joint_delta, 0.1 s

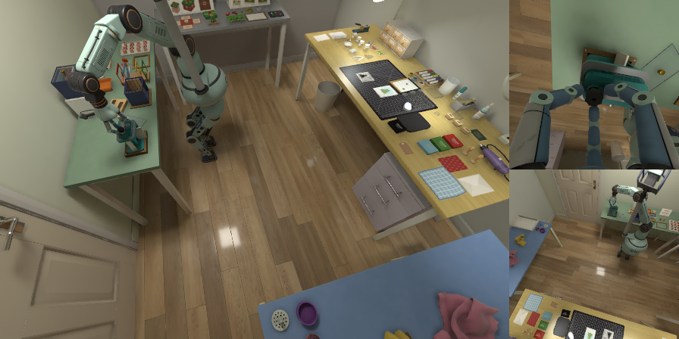R joints -63 39 66 -9 70 168, 279 540 997, 1 1 -100, -22 -98 -1, 36, tips 0 -26 146, 23 13 147, -23 13 147. Torso joints 238. Base. Camera -257 1324 1760, -9 -50 -86, -99 16 1

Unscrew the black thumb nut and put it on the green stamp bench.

R500500500500500490494t500504500i496497500m505498500 B500500500
